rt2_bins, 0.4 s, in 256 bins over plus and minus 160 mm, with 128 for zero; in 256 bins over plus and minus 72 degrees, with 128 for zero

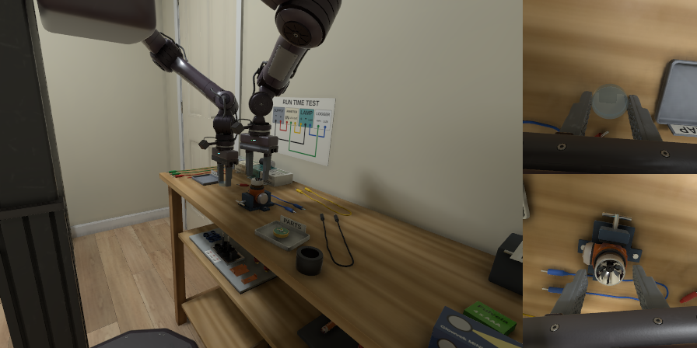R 422 -49 903, 0 0 -100, -26 97 0, 53. L 415 142 829, 0 0 -100, -3 100 0, 42. Base. Camera -39 -664 1117, 59 76 -27, 80 -60 4

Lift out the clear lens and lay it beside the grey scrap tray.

0 128 128 115 128 128 128 177 128 128 116 128 128 128 124 128 128 128
